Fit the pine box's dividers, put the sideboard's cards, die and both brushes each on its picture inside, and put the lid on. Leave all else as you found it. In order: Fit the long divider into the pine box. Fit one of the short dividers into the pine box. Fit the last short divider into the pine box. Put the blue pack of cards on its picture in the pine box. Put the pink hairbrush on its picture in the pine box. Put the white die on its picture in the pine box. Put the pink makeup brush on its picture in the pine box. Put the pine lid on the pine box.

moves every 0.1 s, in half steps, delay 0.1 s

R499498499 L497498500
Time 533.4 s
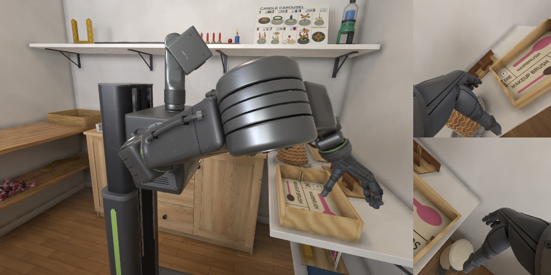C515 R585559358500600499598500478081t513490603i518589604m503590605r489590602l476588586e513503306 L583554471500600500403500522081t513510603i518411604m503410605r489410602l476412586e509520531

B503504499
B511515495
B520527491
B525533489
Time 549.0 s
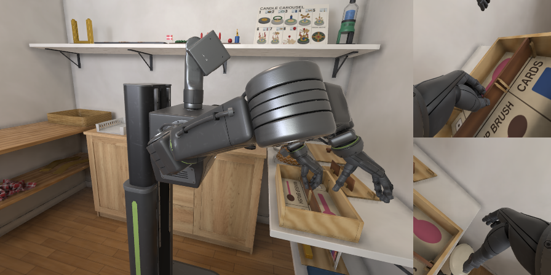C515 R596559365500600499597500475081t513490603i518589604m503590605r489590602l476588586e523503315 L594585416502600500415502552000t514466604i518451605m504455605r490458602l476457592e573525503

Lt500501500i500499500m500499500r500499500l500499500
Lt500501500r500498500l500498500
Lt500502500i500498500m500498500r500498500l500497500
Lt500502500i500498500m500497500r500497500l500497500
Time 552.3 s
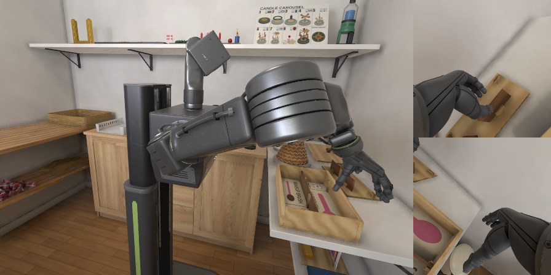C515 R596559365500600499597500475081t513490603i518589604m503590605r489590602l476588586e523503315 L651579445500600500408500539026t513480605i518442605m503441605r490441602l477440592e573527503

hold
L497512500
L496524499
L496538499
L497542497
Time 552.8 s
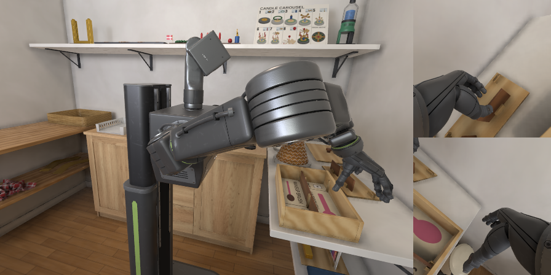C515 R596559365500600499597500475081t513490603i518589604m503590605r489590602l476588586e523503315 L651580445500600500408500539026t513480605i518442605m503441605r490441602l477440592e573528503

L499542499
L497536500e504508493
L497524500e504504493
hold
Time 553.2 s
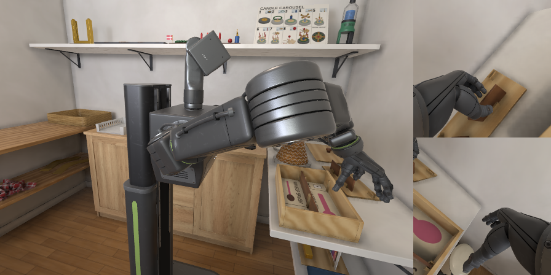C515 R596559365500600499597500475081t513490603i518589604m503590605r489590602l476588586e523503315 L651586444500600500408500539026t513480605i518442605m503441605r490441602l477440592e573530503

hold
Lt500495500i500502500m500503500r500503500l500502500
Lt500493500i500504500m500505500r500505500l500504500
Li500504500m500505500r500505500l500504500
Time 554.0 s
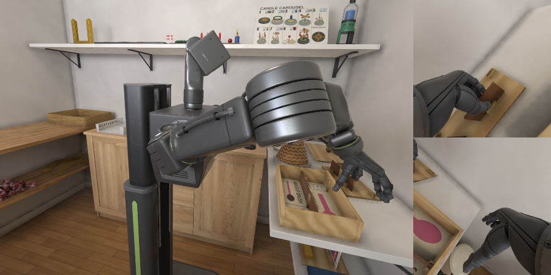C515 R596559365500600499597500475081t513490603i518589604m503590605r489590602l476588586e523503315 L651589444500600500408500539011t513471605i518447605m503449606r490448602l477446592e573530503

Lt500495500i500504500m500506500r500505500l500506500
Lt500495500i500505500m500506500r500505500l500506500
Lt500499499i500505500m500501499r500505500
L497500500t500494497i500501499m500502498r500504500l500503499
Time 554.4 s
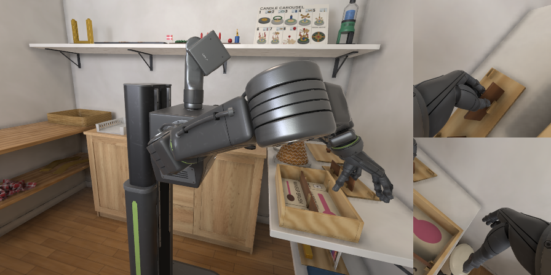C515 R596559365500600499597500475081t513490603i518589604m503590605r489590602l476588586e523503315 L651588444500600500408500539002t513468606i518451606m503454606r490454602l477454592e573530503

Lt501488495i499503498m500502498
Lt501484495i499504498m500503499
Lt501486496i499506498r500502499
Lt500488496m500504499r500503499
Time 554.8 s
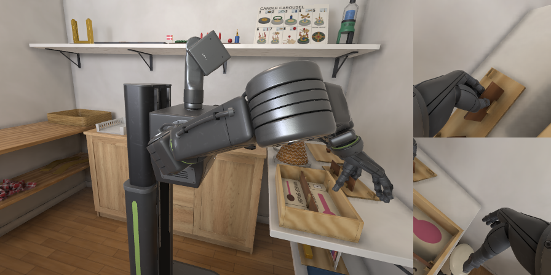C515 R596559365500600499597500475081t513490603i518589604m503590605r489590602l476588586e523503315 L651589444500600500408500539001t513466604i517451605m503454605r489457603l477457591e573530503

Lm501505498
hold
hold
L497482500
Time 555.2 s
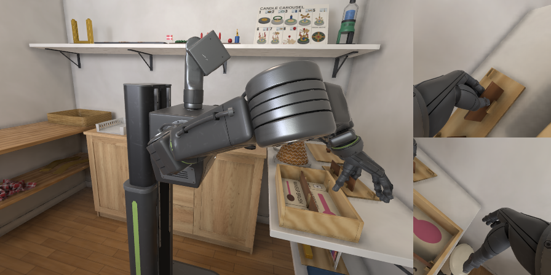C515 R596559365500600499597500475081t513490603i518589604m503590605r489590602l476588586e523503315 L651589444500600500408500539000t513466605i517451605m504454606r489458603l477457591e573530503

L497462500
L499428499
L494404497
L482402490500510500500
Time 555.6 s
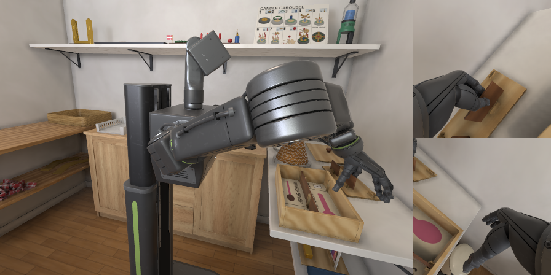C515 R597559365500600499597500475081t513490603i518589604m503590605r489590602l476588586e523503315 L651586445500600500408500539000t513466605i517451605m504455606r489458603l477457591e573529503

L463416483500522500500
L440444469500538500500
L420468461500550500500e484490524
L407484453500558500500
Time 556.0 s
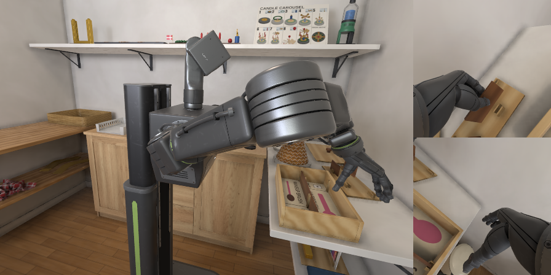C515 R596559365500600499597500475081t513490603i518589604m503590605r489590602l476588586e523503315 L648572443500600500411500545000t513466605i517451605m504455606r489459602l477457591e571525505

L402492451500564500500
L399496450500566500500
L397496449500566500500
L397498449499566501500
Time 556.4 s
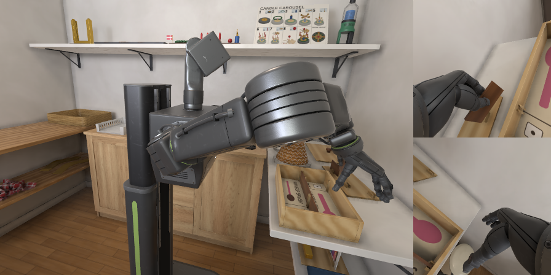C515 R596559365500600499597500475081t513490603i518589604m503590605r489590602l476588586e523503315 L633569435501600500431501572000t513466605i517451605m504455606r489459602l477457591e568525510

L397498449500566503500
L397498449500566503500
L397498449500566503500e506506494
L397496449499566501500t499488495m500504498r501501499e509502489
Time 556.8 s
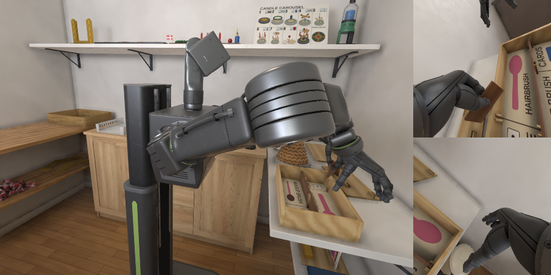C515 R596559365500600499597500475081t513490603i518589604m503590605r489590602l476588586e523503315 L617569428501600500460500592000t513466605i517451605m504455606r489459602l477457591e568526511

L399496448499566501500
L397498449500566500500
L397498449500566500500
L399498448500566500500
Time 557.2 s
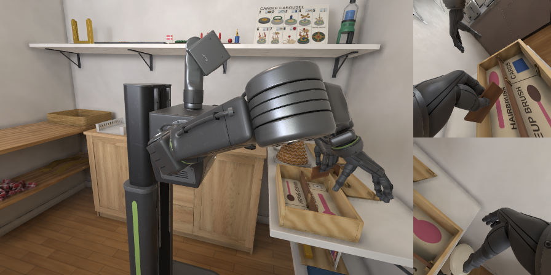C515 R596559365500600499597500475081t513490603i518589604m503590605r489590602l476588586e523503315 L602568420500600500494500600000t513466605i517451605m504455606r490458602l477457591e569527510

L400498449500564503500
L405498451500562503500
L413500456500556503500e523500455
L434510469500542500500e517502466
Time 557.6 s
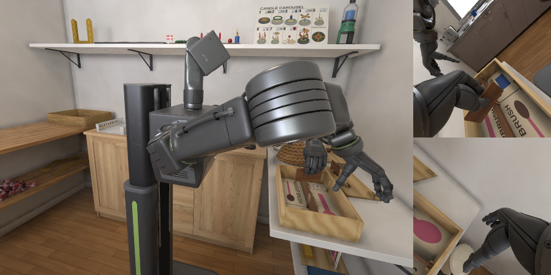C515 R596559365500600499597500475081t513490603i518589604m503590605r489590602l476588586e523503315 L589568413500600500524500597000t513466605i517451605m504455606r490458602l477457591e572528504

L456518481500526500500
L477518491
Lt498489495i500507497m500503498
hold
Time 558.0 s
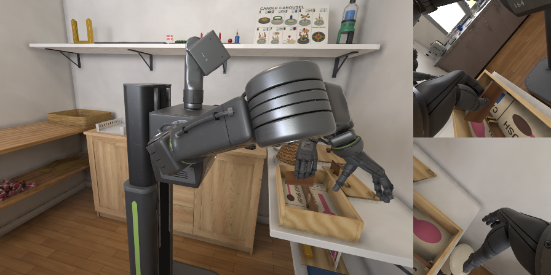C515 R596559365500600499597500475081t513490603i518589604m503590605r489590602l476588586e523503315 L578570408500600500545500589000t513466605i517451605m504455606r490458602l477457591e574528500

hold
hold
L501504499499506501500
L504512499497512503500
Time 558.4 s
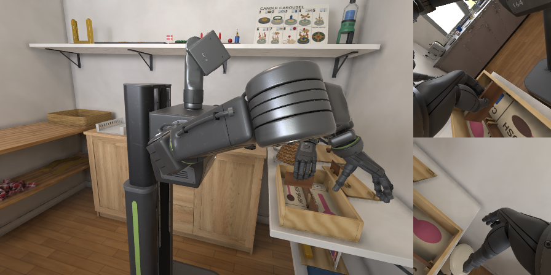C515 R596559365500600499597500475081t513490603i518589604m503590605r489590602l476588586e523503315 L578571408500600500546500589000t513466604i517452605m504455605r490458602l477457591e575529500

L509518497497518506500
L507522499497518506500
L501522499
L494520500
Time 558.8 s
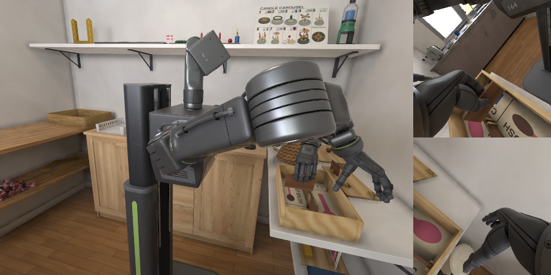C515 R596559365500600499597500475081t513490603i518589604m503590605r489590602l476588586e523503315 L579573408498600499552502585000t513466604i517452605m504455605r490458602l477457591e576531498

L491520503
L490520504
L493522501
L496524501
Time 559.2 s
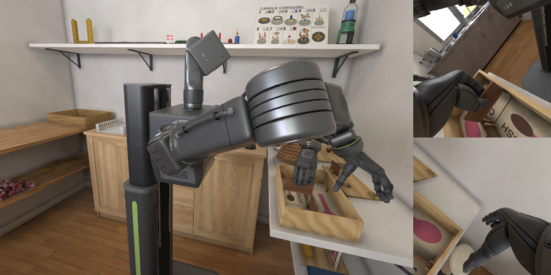C515 R596559365500600499597500475081t513490603i518589604m503590605r489590602l476588586e523503315 L579576408497600498554503584000t513466604i517452605m504455605r490458602l477457591e576533498

L497520500
hold
hold
hold
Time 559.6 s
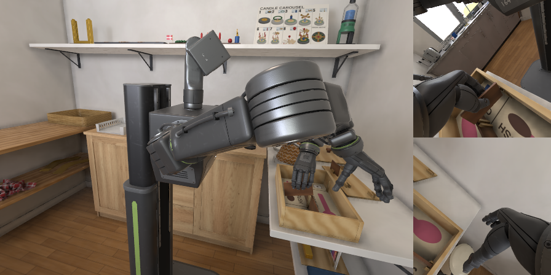C515 R596559365500600499597500475081t513490603i518589604m503590605r489590602l476588586e523503315 L578579408497600498554503584000t513466604i517451605m504455605r490458602l477457591e576535498

hold
hold
hold
L500500500
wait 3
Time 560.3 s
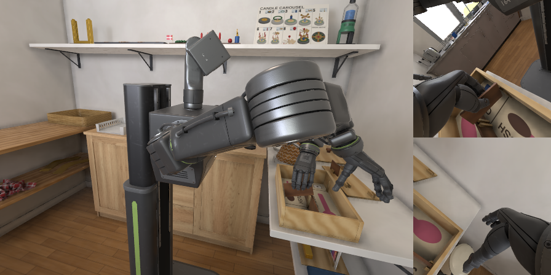C515 R596559365500600499597500475081t513490603i518589604m503590605r489590602l476588586e523503315 L578580408497600498554503584000t513466604i517451605m504455605r490458602l477457591e576535498

L499488501
L499476501
L499462501t499489497m500502500r500502499
L497454500e500478497
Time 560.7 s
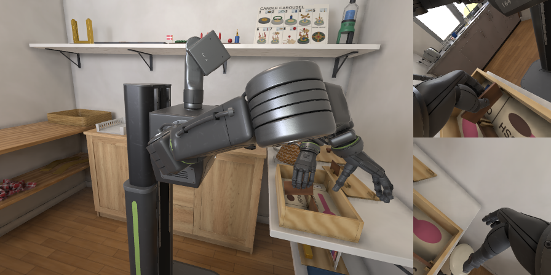C515 R596559365500600499597500475081t513490603i518589604m503590605r489590602l476588586e523503315 L579578408497600498554503584000t513466604i517451605m504455605r490458602l477457591e576535498

L497450500e499472499
L497452500
L500464500501500507500
L501480499504500513500
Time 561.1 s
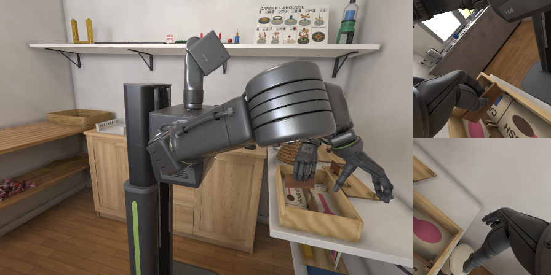C515 R596559365500600499597500475081t513490603i518589604m503590605r489590602l476588586e523503315 L578572408497600498554503584001t513466605i517451605m504454606r489458602l477457591e575531498

L504494499505500520500
L506502500508500523500i500506498m500504498
L506506500508498526500
L506508500510498527500
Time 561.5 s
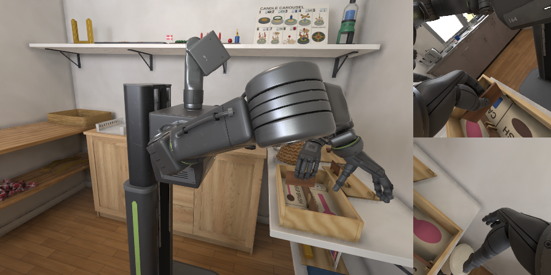C515 R596559365500600499597500475081t513490603i518589604m503590605r489590602l476588586e523503315 L579570408487599502554506584001t513466605i517451605m503455606r489458602l477457591e576531496

L506508500508498526500
L504508499508500523500
L503504500505500517500
L500502500
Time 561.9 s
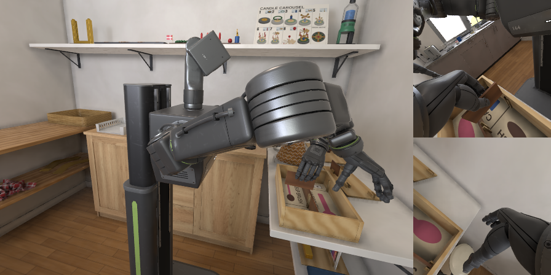C515 R596559365500600499597500475081t513490603i518589604m503590605r489590602l476588586e523503315 L580571408474596506552509585001t513466605i518451605m503455606r489458602l477457591e578534493

hold
hold
hold
L497504500502500493500
L496508499502500487500
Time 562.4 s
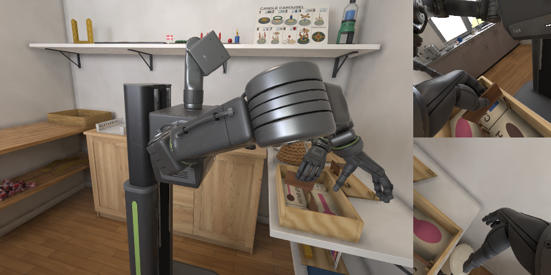C515 R596559365500600499597500475081t513490603i518589604m503590605r489590602l476588586e523503315 L580571408471595507552510585001t513466605i518451605m503455606r489458602l477457591e578534492

L496512499503500480500
L494514500503500480500
L492516500502500484500e497488506
L489518503e499498504
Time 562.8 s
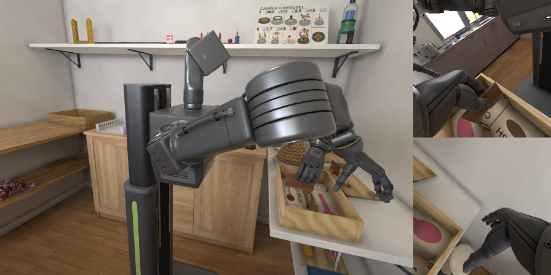C515 R596559365500600499597500475081t513490603i518589604m503590605r489590602l476588586e523503315 L580573408478597508552505585001t513466605i518451605m503455606r489458602l477457591e578533492

L489520503e499500504
L490522504e500510503
L493524501e500512503
L496524501
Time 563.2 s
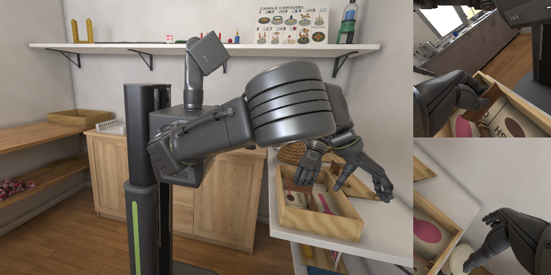C515 R596559365500600499597500475081t513490603i518589604m503590605r489590602l476588586e523503315 L579576408482598508553502585001t513466605i518451605m503455606r489458602l477457591e578533493

L497518500
hold
hold
hold
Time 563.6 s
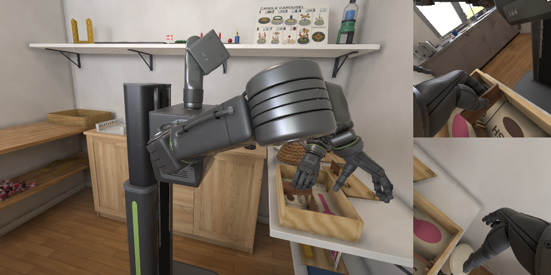C515 R596559365500600499597500475081t513490603i518589604m503590605r489590602l476588586e523502315 L578579409482598508553503585001t513466605i518451605m503455605r490459602l477457591e578535493

hold
L499488501
L499476501
L499464501
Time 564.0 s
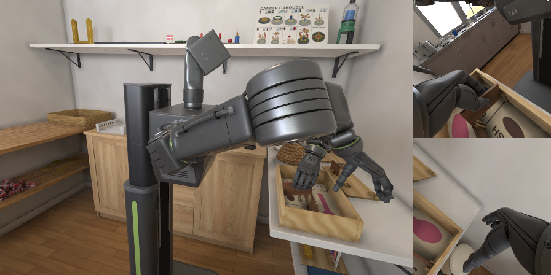C515 R596559365500600499597500475081t513490603i518589604m503590605r489590602l476588586e523502315 L578579408482598508553503585001t513466605i518451605m503455605r490459602l477457591e578535493

L497456500
L497454500
L497456500501500501500
L500468500501500507500
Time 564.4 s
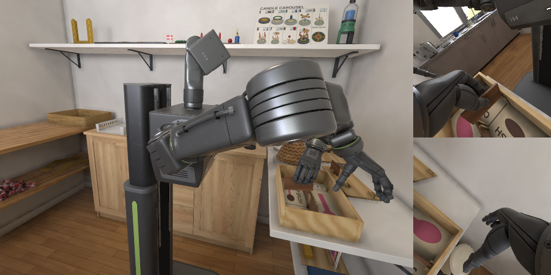C515 R596559365500600499597500475081t513490603i518589604m503590605r489590602l476588586e523502315 L578573409482598508553503585001t513466605i518451605m503455605r490459602l477457591e577532493

L504482499503502514500
L507496499505502520500
L509504497507502524500e509508472
L506508497507502524500e509508472
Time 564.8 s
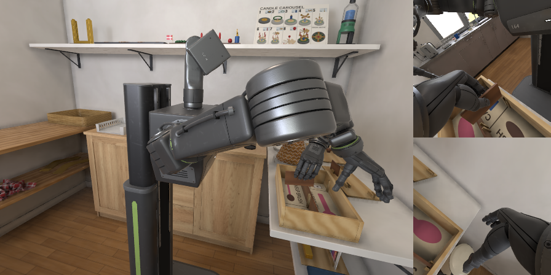C515 R596559365500600499597500475081t513490603i518589604m503590605r489590602l476588586e523502315 L579570408476597510553504585001t513466605i518451605m503455605r490459602l477457591e578532492

L506508497505502523500e507502473
L504504499503502517500
hold
hold
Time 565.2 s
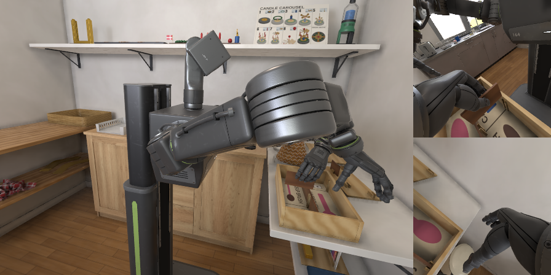C515 R596559365500600499597500475081t513490603i518589604m503590605r489590602l476588586e523503315 L580571408465593513553508584001t513466605i518451605m503455605r490459602l477457591e579533488

hold
hold
L496508501500500492500
L496516501499500487500
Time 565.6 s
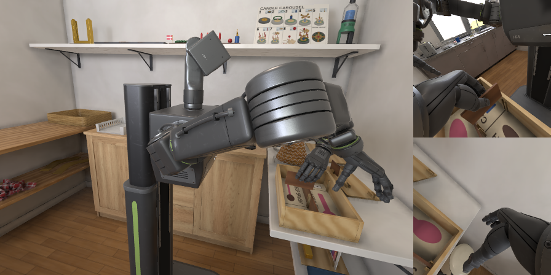C515 R596559365500600499597500475081t513490603i518589604m503590605r489590602l476588586e523503315 L580571408463592513553509584001t513466605i518451605m503455605r490459602l477457591e579533487

L493524501497500486500
L491524503499498490500
L489524503
L489524503
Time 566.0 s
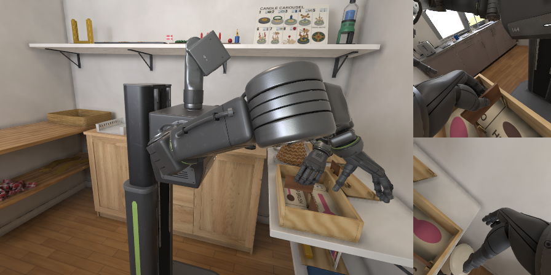C515 R596559365500600499597500475081t513490603i518589604m503590605r489590602l476588586e523503315 L579574408469594513553506584001t513466605i518451605m503455605r490459602l477457591e579533489

L491526503
L496526501
L497520500
hold
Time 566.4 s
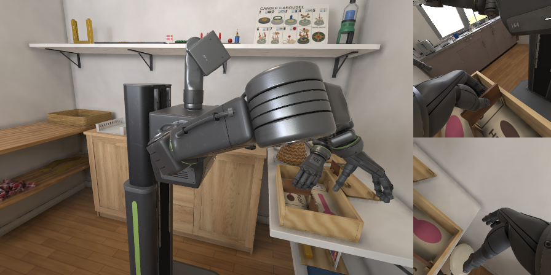C515 R596559365500600499597500475081t513490603i518589604m503590605r489590602l476588586e523503315 L578579409469594513553506585001t513466605i518451605m503455605r490459602l477457591e579535490

hold
hold
Lt499488495m500502499r500501500
hold
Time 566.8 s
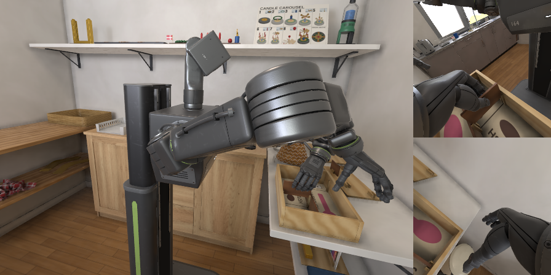C515 R596559365500600499597500475081t513490603i518589604m503590605r489590602l476588586e523503315 L578580409469594513553506585001t513466605i518451605m503455605r490459602l477457591e579536490

L499500501
L499510501499502501500
L499524501
L500538500497502503500e501518496
